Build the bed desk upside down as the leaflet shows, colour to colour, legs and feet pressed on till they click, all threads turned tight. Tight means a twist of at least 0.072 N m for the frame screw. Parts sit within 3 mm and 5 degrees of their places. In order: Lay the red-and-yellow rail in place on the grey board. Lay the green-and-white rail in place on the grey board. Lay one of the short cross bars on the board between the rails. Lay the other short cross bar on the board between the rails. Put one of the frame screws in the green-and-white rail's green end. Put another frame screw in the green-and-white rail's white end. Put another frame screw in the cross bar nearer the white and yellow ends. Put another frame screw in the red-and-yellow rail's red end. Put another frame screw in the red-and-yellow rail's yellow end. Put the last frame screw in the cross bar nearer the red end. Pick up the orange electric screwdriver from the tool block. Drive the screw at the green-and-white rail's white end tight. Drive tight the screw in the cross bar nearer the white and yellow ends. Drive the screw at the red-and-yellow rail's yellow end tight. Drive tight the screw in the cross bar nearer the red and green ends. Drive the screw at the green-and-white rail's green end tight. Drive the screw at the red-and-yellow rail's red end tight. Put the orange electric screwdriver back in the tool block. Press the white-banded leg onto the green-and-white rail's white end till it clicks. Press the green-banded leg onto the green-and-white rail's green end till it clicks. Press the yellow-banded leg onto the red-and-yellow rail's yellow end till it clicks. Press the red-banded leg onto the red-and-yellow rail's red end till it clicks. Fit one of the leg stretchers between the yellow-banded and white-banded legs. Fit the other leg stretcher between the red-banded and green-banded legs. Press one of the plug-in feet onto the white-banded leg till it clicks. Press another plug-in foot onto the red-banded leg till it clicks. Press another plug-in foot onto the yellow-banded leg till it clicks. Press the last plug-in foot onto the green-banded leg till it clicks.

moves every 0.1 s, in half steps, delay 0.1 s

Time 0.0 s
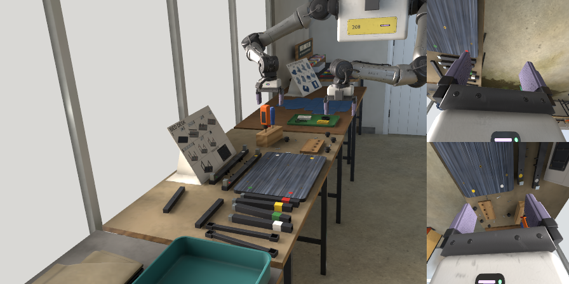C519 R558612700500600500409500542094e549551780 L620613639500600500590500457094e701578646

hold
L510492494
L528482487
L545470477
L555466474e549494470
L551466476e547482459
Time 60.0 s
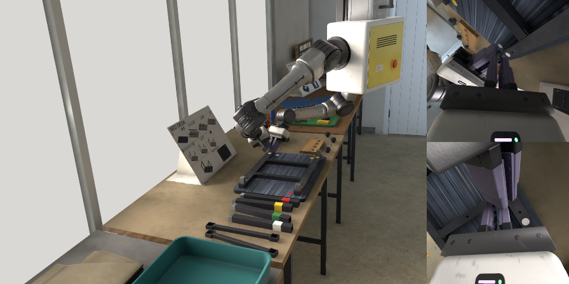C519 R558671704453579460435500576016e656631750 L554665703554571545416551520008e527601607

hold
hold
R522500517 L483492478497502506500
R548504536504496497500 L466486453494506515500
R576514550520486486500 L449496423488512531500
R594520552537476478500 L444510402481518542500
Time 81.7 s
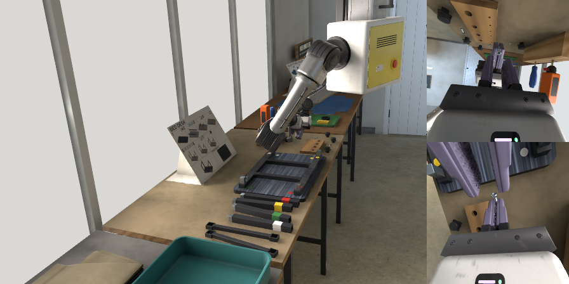C519 R598670740470579446413500549002e682602792 L594659734535571561413500549020e548629630

L512520520
L515524524
L512520520
L505512511
hold
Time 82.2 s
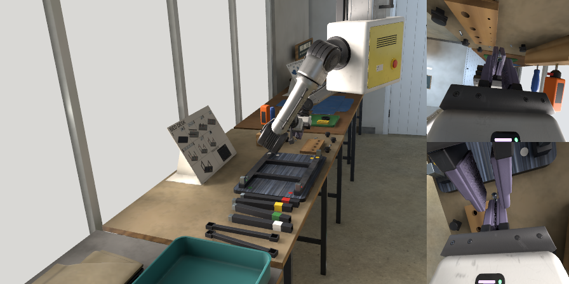C519 R598670741470579446413500549002e682602792 L597663739535571561413500550020e551632634

hold
L500500498500500500480
hold
hold
hold
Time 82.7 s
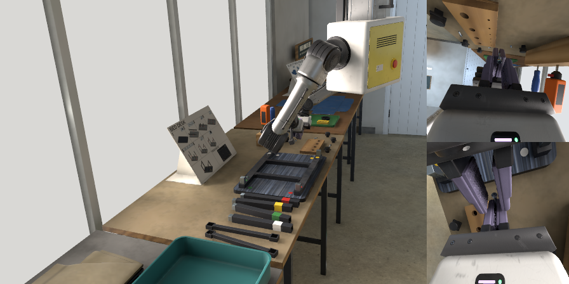C519 R598670740470579446413500549002e682602792 L597664738535571561413500550010e551632634

hold
R500500500
hold
hold
R500500500500500500514
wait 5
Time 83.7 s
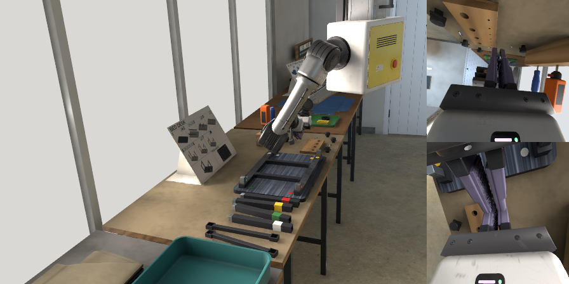C519 R598670740470579446413500549015e682602792 L597664738535571561413500550007e551632634

hold
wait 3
R515500522 L489492476497508510500
R537502543504502497500 L478486449494518519500
R569512543518504486500 L468496421486532534500
R598522524533504476500 L465514407478544548500
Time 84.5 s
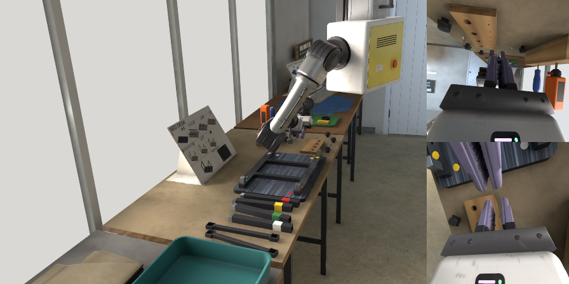C519 R603671746471581449413500550016e688599794 L594662732533576556418494557007e544627630

R615528512544506469500 L462522399473552551500
R620530507548508468500 L463522397470556549500
R608526505546508471500 L461520394466560546500
R590520503539508475500 L461520394465560542500
R564514502531506482500 L464520403467558534500
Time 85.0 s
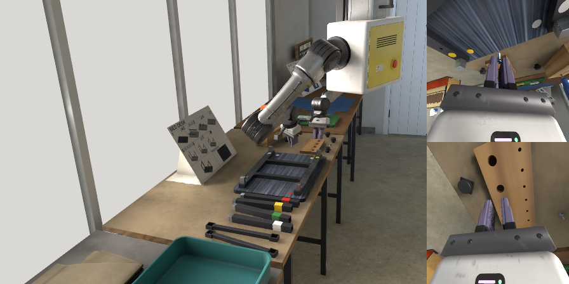C519 R631677749491598484417501556016e698597795 L584667705514596522459486590007e532615627

R542508501522504489500 L468520417470550527500
R528506501513502492500 L477524443477534519500
R520504502509500493500 L488530468487518510500
R510502501504500497500 L498528488494508503500
L499520496
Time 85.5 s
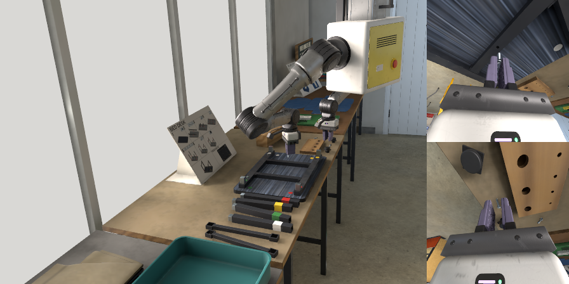C519 R640679750500600500419500558016e699598794 L578673690500600500491500600007e530612626

L500510500
L500504500
hold
hold
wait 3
L500500500500500502500
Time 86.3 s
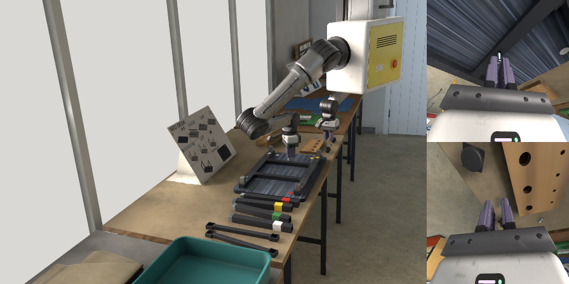C519 R640679750500600500419500558016e699598794 L578675689501600500492500600007e530612626

L498502502
L500510502
L500514500
L500512498
hold
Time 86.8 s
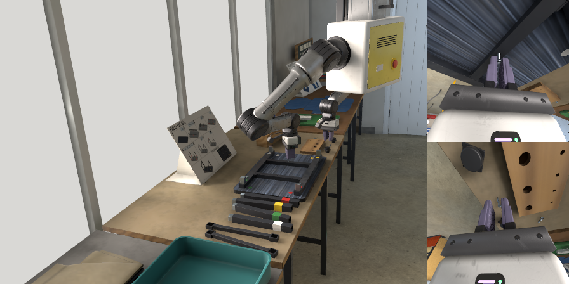C519 R640679749500600500419500558016e699598794 L578677689500600500492500600007e531613626

hold
hold
R502524498500496500500 L500506500
R504546499500492500500 L500514500
R504554497500492500500e485520490 L500518500
R502544498 L500516500
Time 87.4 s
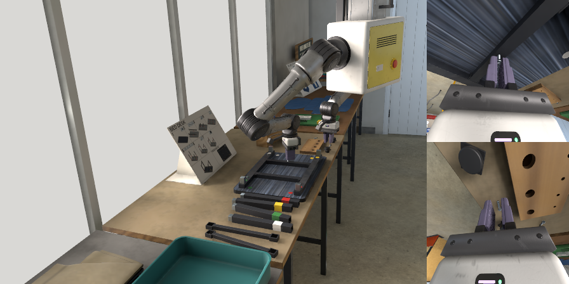C519 R641685749500600500417500555016e698601793 L578679689500600500492500600007e531614626

R500526502 L500510502
R500510500
hold
R500500500500500500484 L500502500502500500513
hold
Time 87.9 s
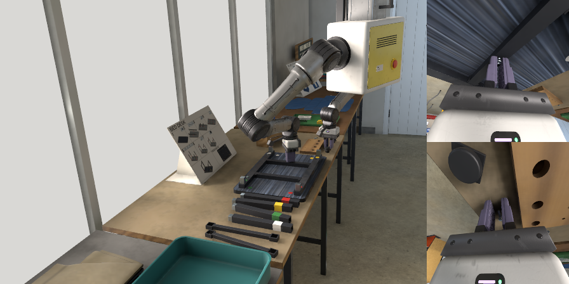C519 R641690749500600500416500555016e697603792 L578681690500600500492500600007e531614626

L500502500500500500500
hold
hold
hold
hold
